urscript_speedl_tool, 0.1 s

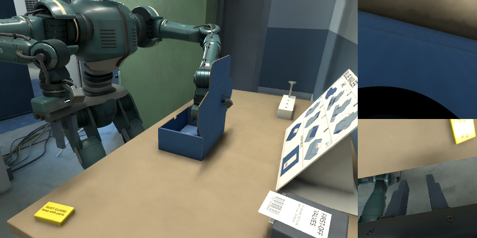R -272 289 539, 2 100 0, -43 1 -90, 30. L 92 394 791, 1 100 0, -43 0 -90, 15. Base. Camera 1210, 1 39 92, 100 -2 0

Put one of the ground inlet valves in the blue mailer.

speedl(in_tool([0.000, 0.000, 0.000, 0.00, 0.00, 0.00]), a=5) # right
rq_move(186) # right
speedl(in_tool([0.000, 0.000, 0.000, 0.00, 0.00, 0.00]), a=5) # left
rq_move(204) # left
set_base([0.000, 0.000, 0.00])
